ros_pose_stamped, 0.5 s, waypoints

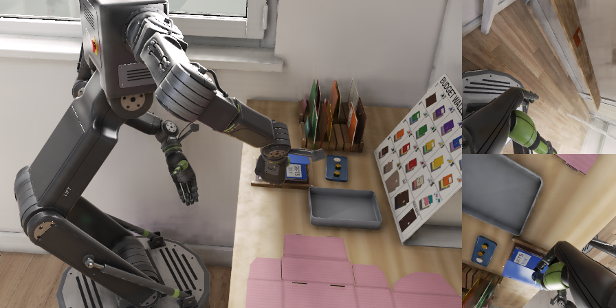R 325 -354 858, 60 76 -25, -24 -14 -96, 0, tips 15 41 124, 16 53 126, 6 45 63, -11 43 56, -22 42 51. L 175 -23 607, -40 -91 -8, -52 16 84, 96, tips 15 12 123, 21 -106 124, 4 -106 125, -13 -107 122, -28 -104 102. Base. Camera -338 -1427 1616, 37 78 -51, 91 -41 3
right_pose: {position: {x: 0.3248, y: -0.3538, z: 0.8579}, orientation: {x: -0.734, y: 0.297, z: -0.170, w: 0.586}}
right_gripper: {position: 0.0000}
right_thumb: {thumb_x: 0.0152, thumb_y: 0.0413, thumb_z: 0.1245}
right_index: {index_x: 0.0164, index_y: 0.0525, index_z: 0.1257}
right_middle: {middle_x: 0.0061, middle_y: 0.0446, middle_z: 0.0634}
right_ring: {ring_x: -0.0105, ring_y: 0.0430, ring_z: 0.0556}
right_little: {little_x: -0.0222, little_y: 0.0420, little_z: 0.0510}
left_pose: {position: {x: 0.1746, y: -0.0234, z: 0.6074}, orientation: {x: 0.648, y: -0.346, z: 0.055, w: 0.677}}
left_gripper: {position: 0.0960}
left_thumb: {thumb_x: 0.0150, thumb_y: 0.0120, thumb_z: 0.1231}
left_index: {index_x: 0.0211, index_y: -0.1057, index_z: 0.1242}
left_middle: {middle_x: 0.0040, middle_y: -0.1062, middle_z: 0.1253}
left_ring: {ring_x: -0.0126, ring_y: -0.1069, ring_z: 0.1215}
left_little: {little_x: -0.0282, little_y: -0.1044, little_z: 0.1022}
base: {forward: 0.0000, left: 0.0000, turn_left: 0.000}

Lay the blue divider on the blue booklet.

right_pose: {position: {x: 0.3339, y: -0.3355, z: 0.8547}, orientation: {x: -0.735, y: 0.293, z: -0.175, w: 0.586}}
right_gripper: {position: 0.0010}
right_thumb: {thumb_x: 0.0173, thumb_y: 0.0534, thumb_z: 0.1203}
right_index: {index_x: 0.0183, index_y: 0.0404, index_z: 0.1211}
right_middle: {middle_x: 0.0061, middle_y: 0.0446, middle_z: 0.0633}
right_ring: {ring_x: -0.0103, ring_y: 0.0428, ring_z: 0.0556}
right_little: {little_x: -0.0214, little_y: 0.0410, little_z: 0.0510}
left_pose: {position: {x: 0.1755, y: -0.0235, z: 0.6071}, orientation: {x: 0.648, y: -0.346, z: 0.054, w: 0.677}}
base: {forward: 0.0001, left: 0.0001, turn_left: 0.000}
